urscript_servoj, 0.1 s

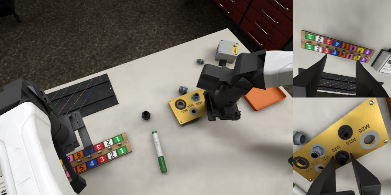R joints 36 18 104 58 90 -114, 374 -121 33, 0 0 -100, -50 -87 0, 41. L joints -6 29 69 81 93 -9, 415 351 115, 1 5 -100, 5 100 5, 75. Camera 241 217 612, 42 -23 -88, -52 -85 -3
servoj([0.6321, 0.3165, 1.8128, 1.0146, 1.5732, -1.9885]) # right
rq_move(115) # right
servoj([-0.0991, 0.5074, 1.2112, 1.4118, 1.6223, -0.1533]) # left
rq_move(0) # left

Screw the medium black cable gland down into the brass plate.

servoj([0.6322, 0.3165, 1.8127, 1.0142, 1.5718, -1.9890]) # right
rq_move(208) # right
